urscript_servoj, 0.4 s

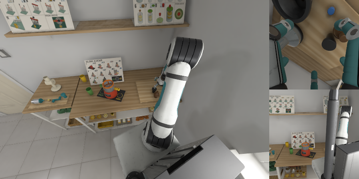R joints 44 28 117 3 14 -101, 460 -383 926, 27 -24 -93, 59 81 -4, 134, tips 0 -75 147, 71 -23 147, 44 60 147, -44 61 147, -71 -23 147. Torso joints 707. Base. Camera 9 151 1647, 56 -28 -78, -45 -89 0
servoj([0.7686, 0.4805, 2.0459, 0.0445, 0.2473, -1.7590])
rq_move(39)
set_thumb([0.000, -0.075, 0.147])
set_index([0.071, -0.023, 0.147])
set_middle([0.044, 0.060, 0.147])
set_ring([-0.044, 0.061, 0.147])
set_little([-0.071, -0.023, 0.147])
set_torso([0.707])
set_base([0.000, 0.000, 0.0000])

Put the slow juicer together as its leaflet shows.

servoj([0.9320, 0.7110, 1.6375, 0.0022, 0.7246, -1.8809])
set_ring([-0.045, 0.060, 0.147])
set_little([-0.072, -0.023, 0.147])
